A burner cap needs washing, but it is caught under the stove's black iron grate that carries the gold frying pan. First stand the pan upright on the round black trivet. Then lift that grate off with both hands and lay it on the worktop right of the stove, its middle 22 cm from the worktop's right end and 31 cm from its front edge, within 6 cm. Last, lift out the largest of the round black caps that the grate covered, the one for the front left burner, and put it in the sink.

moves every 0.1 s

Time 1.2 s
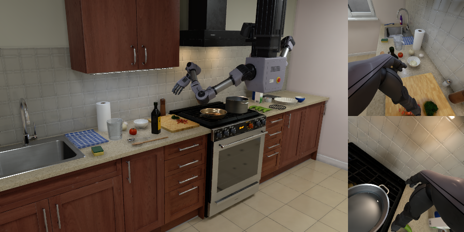C515 R670582936500600500440500580096t515488623i526605624m505606625r484606622l460602603e752500880 L507596822476582552575482563096t515512623i526395624m505394625r484394622l460398603e549597746

hold
B496500499
B485499498
B470499497
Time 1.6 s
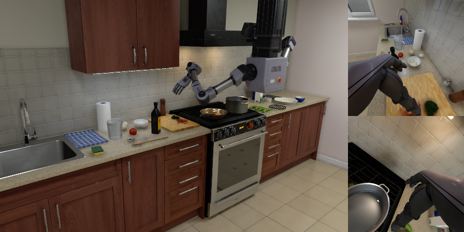C515 R673582933500600500440500580096t515488623i526605624m505606625r484606622l460602603e753500878 L509596820476582552576482563096t515512623i526395624m505394625r484394622l460398603e550597745

B456499495
B446499493
B439498492
B437498492
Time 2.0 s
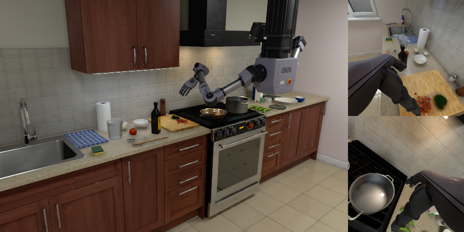C515 R690582916500600500442500581096t515488623i526605624m505606625r484606622l460602603e768500861 L524596806477582553577482561096t515512623i526395624m505394625r484394622l460398603e562597731

B437498493
B444498493
B454498494
B467499496
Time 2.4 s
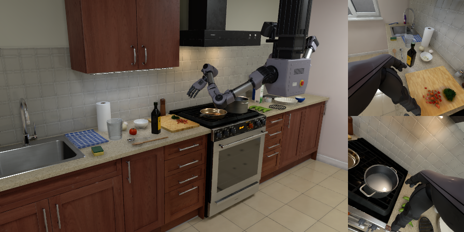C515 R706582898500600500443500583096t515488623i526605624m505606625r484606622l460602603e784500840 L538596791478582553578482560096t515512623i526395624m505394625r484394622l460398603e576597715

B481499498
B491502495
B486507484
B471514468
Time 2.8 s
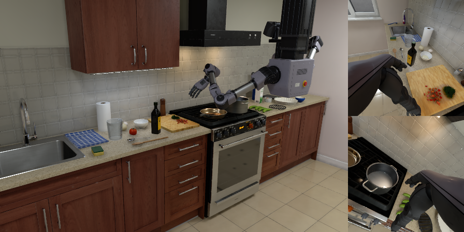C515 R713582892500600500446500584096t515488623i526605624m505606625r484606622l460602603e789500832 L541596790480582554580482558096t515512623i526395624m505394625r484394622l460398603e578597711

B459519456
B455521452
B460519459
B472513471
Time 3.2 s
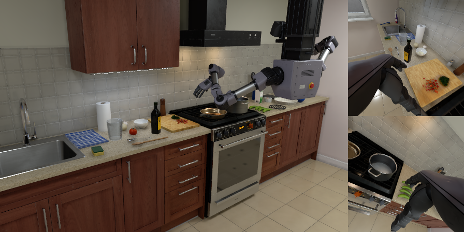C515 R732582873500600500456500590096t515488623i526605624m505606625r484606622l460602603e802500803 L550596791486582555586482548096t515512623i526395624m505394625r484394622l460398603e578597709

hold
hold
hold
hold
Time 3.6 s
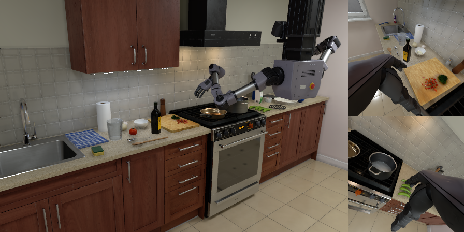C515 R735582870500600500458500591096t515488623i526605624m505606625r484606622l460602603e804500798 L552596791487582556587482546096t515512623i526395624m505394625r484394622l460398603e578597708

hold
hold
R501501503501497504500t500502501i500498501m500498500r500498500l500498501 L495508506506500493500t500498501i500502501m500502500r500503500l500502501
R501502505503494507500t500505501i499495501m500494500r501494500l501496502 L490516512513499485500t500495501i499505501m500506500r501506500l501504502
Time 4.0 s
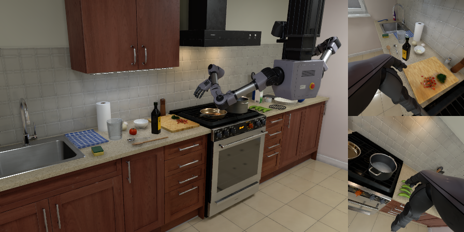C515 R735583871497600501455498589096t515489623i526604625m505605625r484605622l461601604e805502798 L551598793492580560585474545096t515511623i526396625m505395625r484395622l461399604e577596708

R501504506504493509500t500509501i499491501m500491500r501491500l501494503 L488520515519496477500t500491501i499509501m500509500r501509500l501506503
R501504507505493509500i499495500m500489500r501490500l501493503 L490517515522494474500t500490501i499510500m500511500r501510500l501507503
R500505507505493510500t500506500i500496500m500495500r500495500 L493514516525491472500t500489500i499510500m500511500r501510500l501506503
R500505506505494510500t500502500m500499500r500496500l500499500 L496510515525489471500t500489500i499510500m500511500r501510500l501506503
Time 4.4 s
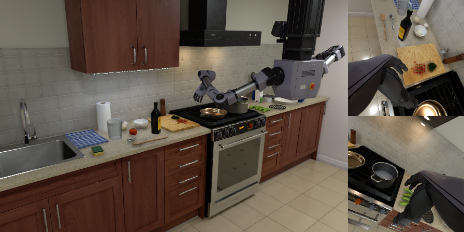C515 R735584873483598507448485584083t515498624i525597626m505595625r485595622l462593607e817518798 L548604801510557582564433538075t515498625i525409626m505408625r485408622l462407607e576593700

R499505506505495509500t500510501i500494501m500498500l500499501 L498505515524488470500t500489500i499510500m500511500r501511500l501507502
R499506507506495509500t500502500i500499500m500498500r500499500 L500503514524488470500t500498500i500499500m500502500r501506500l502508502
R499507506507495509500t500502500m500499500 L502500514523487470500t500490500i500504500m500502500r500506500l502508501
R499507505507496510500t500497499i500500499m500499500 L504499514522486470500t499500500i500501500m500501500r500501500l500502500
